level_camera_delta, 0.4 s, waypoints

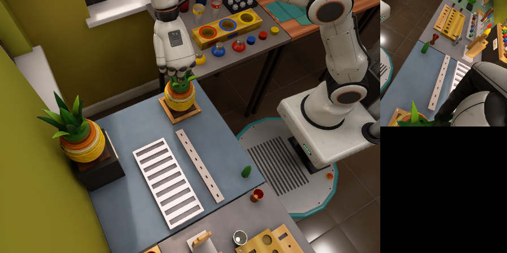R -6 711 597, -4 97 22, 32 22 -92, 0, tips 22 52 177, 24 71 178, 9 64 89, -15 61 79, -31 60 72. Base. Camera 982, 3 88 48, 100 -4 0

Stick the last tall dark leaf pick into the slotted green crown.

R500507502501489498500t504517495i501495497m500500500r501500500l501500500 B500500500
